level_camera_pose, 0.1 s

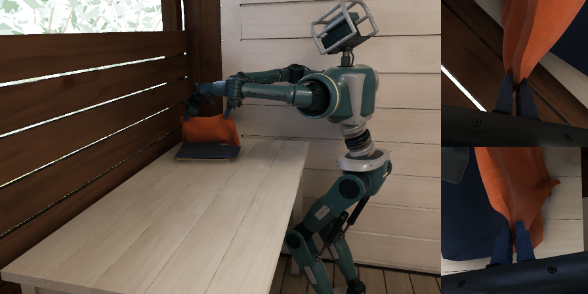R 13 414 1913, -39 89 24, 10 -22 97, 7. L -187 418 1916, -44 75 50, -7 52 -85, 7. Base. Camera 1395, -1 29 96, 100 3 0
R503603728461589524510478597007 L453604729456575550493552415007 B500500500

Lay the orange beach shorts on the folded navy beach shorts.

R503605726461589523510479597007 L453606727457575550493552415004
